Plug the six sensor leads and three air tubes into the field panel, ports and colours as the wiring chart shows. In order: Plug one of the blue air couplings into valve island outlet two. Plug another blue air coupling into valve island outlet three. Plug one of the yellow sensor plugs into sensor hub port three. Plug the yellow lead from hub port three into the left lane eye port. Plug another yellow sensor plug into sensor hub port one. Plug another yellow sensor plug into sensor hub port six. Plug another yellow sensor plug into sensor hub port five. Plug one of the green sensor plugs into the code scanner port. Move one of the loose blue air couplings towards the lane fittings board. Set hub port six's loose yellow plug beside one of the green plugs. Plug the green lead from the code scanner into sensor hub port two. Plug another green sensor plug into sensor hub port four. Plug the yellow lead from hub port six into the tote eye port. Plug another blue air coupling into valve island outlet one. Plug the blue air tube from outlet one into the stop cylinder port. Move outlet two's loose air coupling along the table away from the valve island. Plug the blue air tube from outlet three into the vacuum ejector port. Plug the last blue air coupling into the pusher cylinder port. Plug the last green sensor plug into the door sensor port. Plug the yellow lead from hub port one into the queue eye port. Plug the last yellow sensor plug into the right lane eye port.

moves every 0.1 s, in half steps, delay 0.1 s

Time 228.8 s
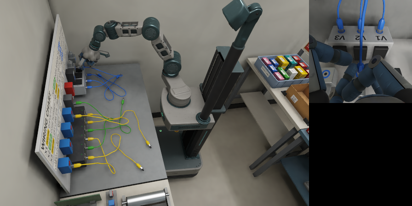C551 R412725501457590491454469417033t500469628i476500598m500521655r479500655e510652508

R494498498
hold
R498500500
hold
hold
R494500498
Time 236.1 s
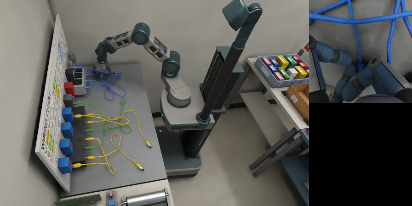C551 R430767527488599510401489490038t500469628i476500598m500525657r474500658e497663511

Rm500488494r512500495
Rm500488494r512500495
Rm500488494
hold
Rm500489494
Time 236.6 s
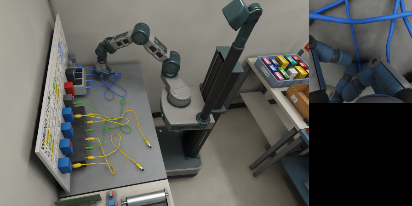C551 R430767527488599510401489490029t500469628i476500598m500517653r477500657e497663511

Rm500490495
Rm500492495
Rm500492496
R500498502
R503482508
R505466518e521490509
R516462535500504500500e529486516
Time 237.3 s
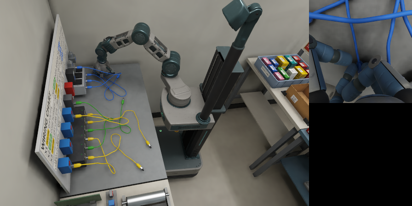C551 R430766527488599510401489490028t500469628i476500598m500516652r478500657e498663512

R528468550500508500500e532484522
R540478553498516500500e536484526
R549484545498524500500
R558488532498530498500
R560492524498534498500
